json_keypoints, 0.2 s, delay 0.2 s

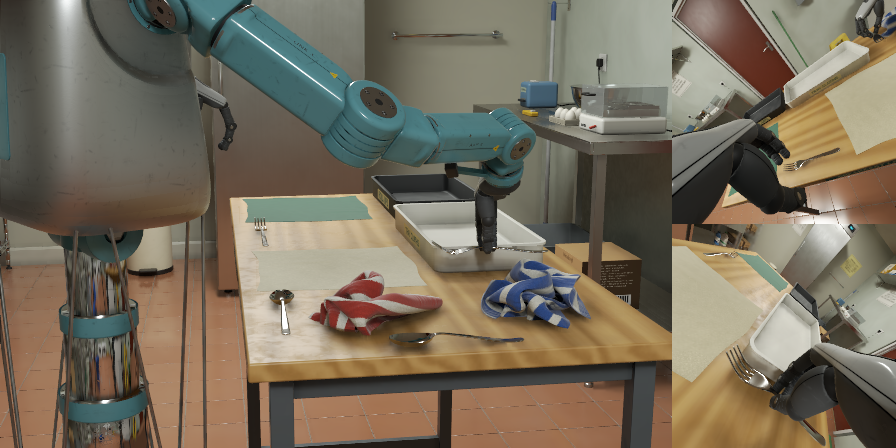R 524 -377 65, 0 0 -100, 71 70 0, 2, tips 15 39 124, 22 55 125, 4 56 125. L 350 176 200, -1 0 -100, -97 23 1, 45, tips 15 -17 124, 21 -77 125, 4 -77 125. Base. Camera -715 -1369 437, 66 73 -21, 74 -67 -1
{"right": {"points": [523.8, -377.2, 184.6, 515.8, -385.1, 64.6, 531.5, -369.6, 64.5], "thumb": [15.4, 38.7, 124.1], "index": [21.5, 55.3, 125.3], "middle": [3.9, 56.2, 125.0]}, "left": {"points": [350.6, 175.9, 319.8, 318.1, 183.9, 200.0, 381.7, 169.0, 199.6], "thumb": [15.4, -16.7, 123.9], "index": [21.0, -76.9, 125.1], "middle": [4.3, -77.1, 125.2]}, "base": [0.0, 0.0, 0.000]}

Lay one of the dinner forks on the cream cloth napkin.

{"right": {"points": [491.8, -336.4, 223.0, 482.3, -341.4, 103.1, 499.6, -331.5, 103.0], "thumb": [16.4, 50.7, 120.0], "index": [20.2, 47.6, 122.3], "middle": [4.1, 52.6, 123.6]}, "left": {"points": [350.4, 175.9, 319.9, 317.8, 183.9, 200.1, 381.6, 169.0, 199.7], "thumb": [15.5, -16.4, 124.0], "index": [21.0, -77.0, 125.1], "middle": [4.3, -77.0, 125.2]}, "base": [0.0, 0.3, 0.000]}
